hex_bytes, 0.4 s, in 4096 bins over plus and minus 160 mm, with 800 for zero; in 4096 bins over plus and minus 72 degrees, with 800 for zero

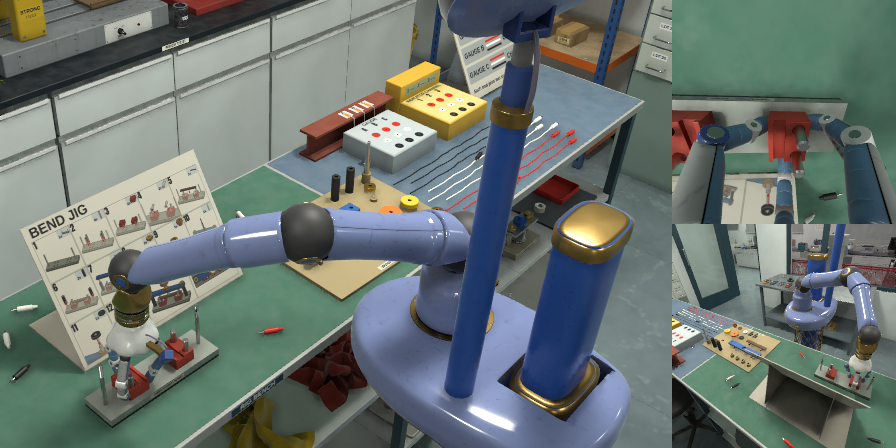R -314 1172 1130, -6 100 -3, -93 -6 -37, 52, tips 0 -26 146, 29 21 149, -34 20 148. Base. Camera 1218, 3 58 82, 100 -5 0

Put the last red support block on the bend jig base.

80280782480080080099880074C83D88F88282577A86181C800800800
